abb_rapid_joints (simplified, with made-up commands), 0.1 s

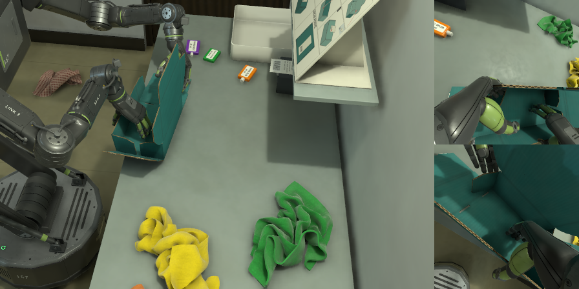R joints 69 25 -86 108 46 -88 83, 435 -36 829, -23 0 -97, 97 -2 -23, 85, tips 15 -2 124, 21 96 126, 2 99 125, -12 96 121, -27 96 107. L joints 49 26 -29 75 74 -87 56, 545 108 907, -42 -76 -49, -77 2 63, 77, tips 15 -3 124, 18 -98 124, 4 -92 125, -13 -91 122, -27 -89 109. Torso joints 395. Base. Camera 745 -1185 2028, -2 68 -74, 100 7 4
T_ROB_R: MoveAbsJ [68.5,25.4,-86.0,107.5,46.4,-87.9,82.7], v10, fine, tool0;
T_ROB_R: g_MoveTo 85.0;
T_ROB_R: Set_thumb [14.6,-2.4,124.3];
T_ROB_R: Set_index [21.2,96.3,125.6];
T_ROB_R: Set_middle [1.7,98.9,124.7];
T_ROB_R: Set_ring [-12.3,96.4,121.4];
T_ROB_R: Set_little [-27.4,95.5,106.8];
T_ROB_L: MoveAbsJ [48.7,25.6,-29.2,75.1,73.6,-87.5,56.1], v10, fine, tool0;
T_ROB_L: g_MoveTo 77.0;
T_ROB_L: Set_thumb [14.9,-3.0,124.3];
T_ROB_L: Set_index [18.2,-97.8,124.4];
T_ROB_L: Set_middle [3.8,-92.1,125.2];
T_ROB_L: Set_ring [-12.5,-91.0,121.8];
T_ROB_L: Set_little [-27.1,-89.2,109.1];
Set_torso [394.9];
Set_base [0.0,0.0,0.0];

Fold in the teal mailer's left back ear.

T_ROB_R: MoveAbsJ [67.6,25.4,-86.1,106.0,48.3,-86.4,81.3], v80, fine, tool0;
T_ROB_R: g_MoveTo 91.6;
T_ROB_R: Set_thumb [14.6,-1.9,124.4];
T_ROB_R: Set_index [21.2,96.0,125.7];
T_ROB_R: Set_middle [4.1,112.6,124.8];
T_ROB_R: Set_ring [-12.3,96.6,121.3];
T_ROB_R: Set_little [-27.8,96.2,106.6];
T_ROB_L: MoveAbsJ [49.2,22.0,-30.9,74.1,72.4,-86.1,57.3], v200, fine, tool0;
T_ROB_L: g_MoveTo 62.8;
T_ROB_L: Set_thumb [14.8,-3.0,124.2];
T_ROB_L: Set_index [21.2,-86.8,125.4];
T_ROB_L: Set_middle [3.8,-89.1,125.2];
T_ROB_L: Set_ring [-12.5,-91.1,121.8];
T_ROB_L: Set_little [-27.8,-92.6,107.7];
Set_base [0.0,-0.1,0.0];
